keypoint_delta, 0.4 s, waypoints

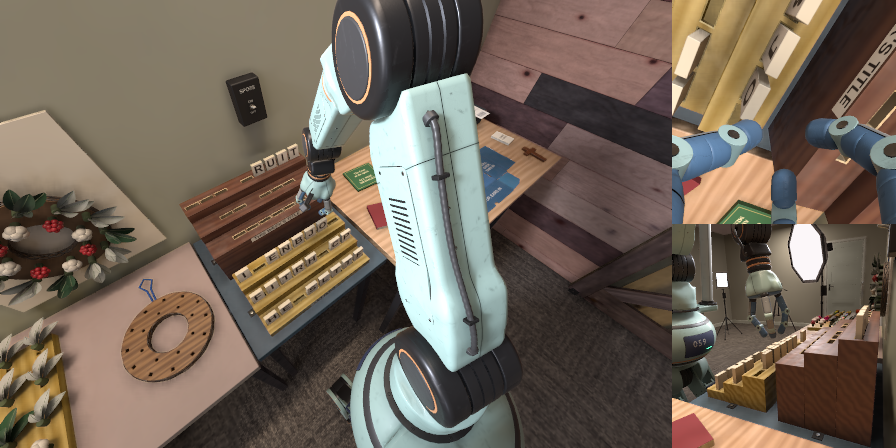R -59 601 514, -11 99 13, -62 -17 76, 34, tips 0 -25 147, 22 12 147, -22 13 147. Base. Camera 790, 0 80 59, 100 0 0

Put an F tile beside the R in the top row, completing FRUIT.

R607576439523495472528512467t500500500i501500500m500500500 B500500500
